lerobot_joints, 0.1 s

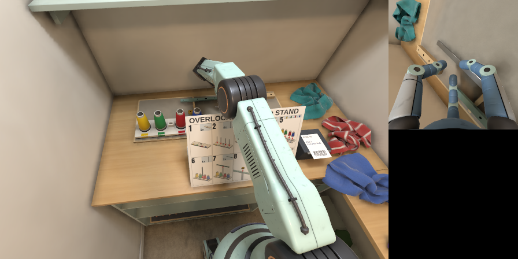R joints -7 68 47 -44 78 -58, 652 -91 73, -9 -68 -72, 12 71 -69, 29, tips 0 -23 147, 19 11 147, -19 11 147. Torso joints 315. Base. Camera 41 201 707, 58 -7 -81, -12 -99 0
{"j1.pos": -6.7, "j2.pos": 67.7, "j3.pos": 46.8, "j4.pos": -43.7, "j5.pos": 78.2, "j6.pos": -58.4, "grip.pos": 21, "thumb_x.pos": 0.0, "thumb_y.pos": -23.2, "thumb_z.pos": 146.6, "index_x.pos": 19.3, "index_y.pos": 11.1, "index_z.pos": 146.8, "middle_x.pos": -19.3, "middle_y.pos": 11.3, "middle_z.pos": 146.8, "t1.pos": 314.7, "forward.pos": 0.0, "left.pos": 0.0, "turn_left.pos": 0.0}

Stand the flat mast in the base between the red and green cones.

{"j1.pos": -7.0, "j2.pos": 67.5, "j3.pos": 48.4, "j4.pos": -45.3, "j5.pos": 77.1, "j6.pos": -59.4, "grip.pos": 21, "thumb_x.pos": 0.0, "thumb_y.pos": -23.1, "thumb_z.pos": 147.2, "index_x.pos": 19.7, "index_y.pos": 11.2, "index_z.pos": 147.0, "middle_x.pos": -19.7, "middle_y.pos": 11.4, "middle_z.pos": 146.9, "t1.pos": 314.7, "forward.pos": 0.0, "left.pos": -0.3, "turn_left.pos": 0.0}
